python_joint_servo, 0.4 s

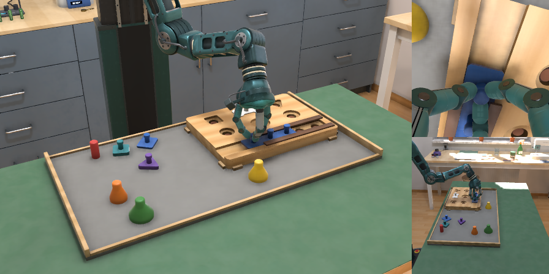R joints -30 18 88 -25 -74 -142, 496 191 65, 0 0 -100, -99 14 0, 12, tips 0 -13 151, 13 7 151, -12 7 151. Torso joints 757. Base. Camera 1495 -284 699, -82 28 -50, 33 94 -2
arm.servo_j([-0.528, 0.313, 1.537, -0.429, -1.290, -2.471])
arm.gripper.move(0.012)
arm.move_thumb(0.000, -0.013, 0.151)
arm.move_index(0.013, 0.007, 0.151)
arm.move_middle(-0.012, 0.007, 0.151)
torso.move(0.757)
base.move(0.000, 0.000, 0.000)

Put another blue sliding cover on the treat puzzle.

arm.servo_j([-0.609, 0.360, 1.465, -0.473, -1.301, -2.387])
arm.gripper.move(0.000)
arm.move_thumb(0.000, 0.000, 0.143)
arm.move_index(-0.006, -0.003, 0.139)
arm.move_middle(0.006, -0.004, 0.139)
